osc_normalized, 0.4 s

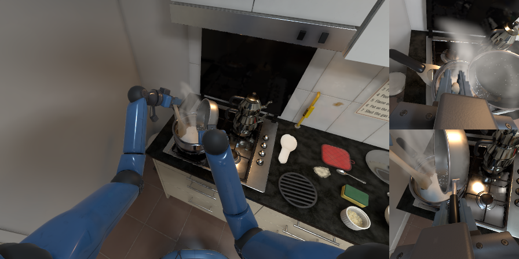R 553 -62 348, 69 -1 -72, 1 -100 2, 22. L 745 85 366, 57 -57 -59, -63 -77 12, 14. Base. Head 0 50. Camera 108 0 911, 64 0 -77, 0 -100 0

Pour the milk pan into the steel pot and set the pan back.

[-0.169, -0.197, -0.020, 0.383, -0.011, -0.241, 0.99, -0.086, -0.109, 0.004, 0.107, -0.012, 0.000, 1.00, 0.000, 0.000, 0.000, 0.000, 0.000]
